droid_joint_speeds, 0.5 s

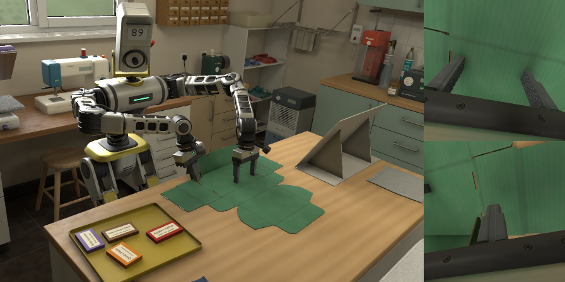R joints 99 27 -99 91 -88 68 62, 513 -43 58, 22 23 -95, 7 -97 -22, 0. L joints 106 24 -122 70 -69 69 40, 563 171 15, 8 0 -100, 2 -100 0, 90. Torso joints 380. Base. Camera 1402 -932 756, -63 67 -40, 70 71 8

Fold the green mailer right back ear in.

[-0.10, -0.47, -0.09, -1.17, -0.03, 0.20, -0.65, 1.00, 0.00, 0.00, 0.00, 0.00, 0.00, 0.00, 0.00, 0.18, 0.000, 0.000, 0.000, 0.000]
